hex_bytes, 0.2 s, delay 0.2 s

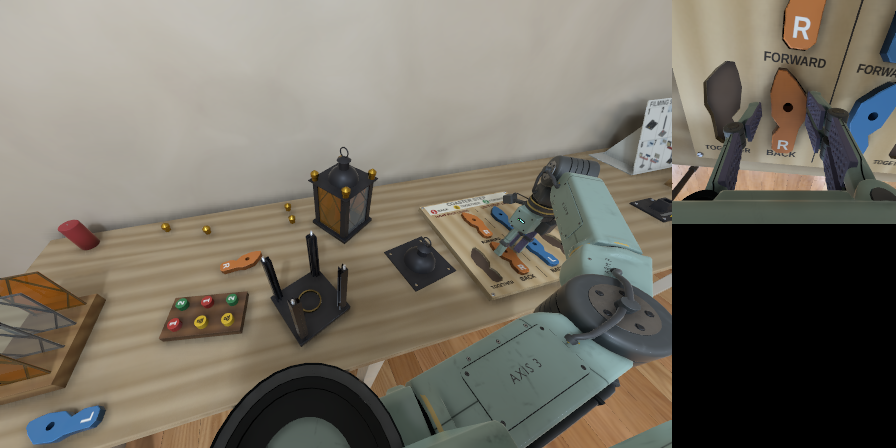R 501 518 427, 0 100 0, 93 0 37, 52. Base. Camera 571, 0 71 71, 100 0 0

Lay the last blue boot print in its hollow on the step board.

8985A169280680961386F800800800
